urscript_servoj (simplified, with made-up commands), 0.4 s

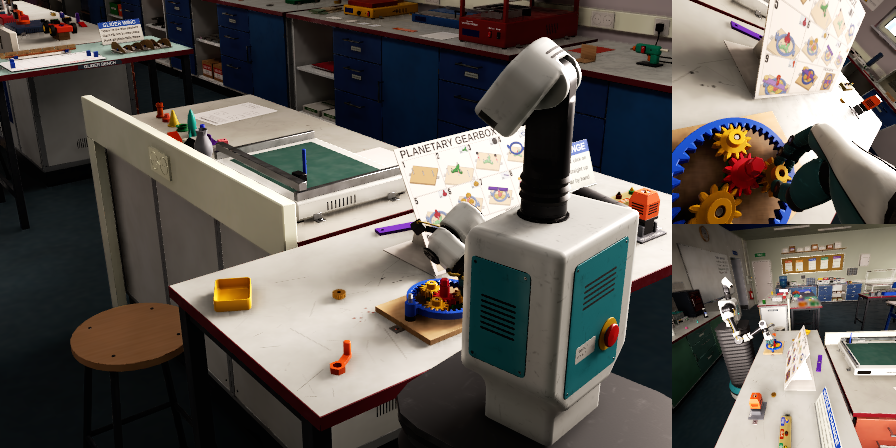R joints 12 22 110 -12 -104 59, 424 -421 59, 0 0 -100, 42 -91 0, 15, tips 14 31 124, 24 61 125, 6 61 125, -10 43 56, -22 42 51. Torso joints 420. Base. Camera -546 894 885, 67 -64 -38, -70 -71 -3
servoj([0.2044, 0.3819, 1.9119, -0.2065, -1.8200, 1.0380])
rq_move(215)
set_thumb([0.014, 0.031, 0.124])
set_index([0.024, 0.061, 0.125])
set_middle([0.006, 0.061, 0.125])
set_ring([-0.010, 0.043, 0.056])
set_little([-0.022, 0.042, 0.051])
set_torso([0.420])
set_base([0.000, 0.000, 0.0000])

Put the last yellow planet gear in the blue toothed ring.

servoj([0.1953, 0.3775, 1.9041, -0.2107, -1.8039, 1.0433])
rq_move(217)
set_thumb([0.014, 0.030, 0.124])
set_index([0.024, 0.062, 0.125])
set_middle([0.006, 0.062, 0.125])
set_ring([-0.011, 0.043, 0.056])
set_little([-0.021, 0.042, 0.051])
set_base([0.000, 0.000, -0.0001])
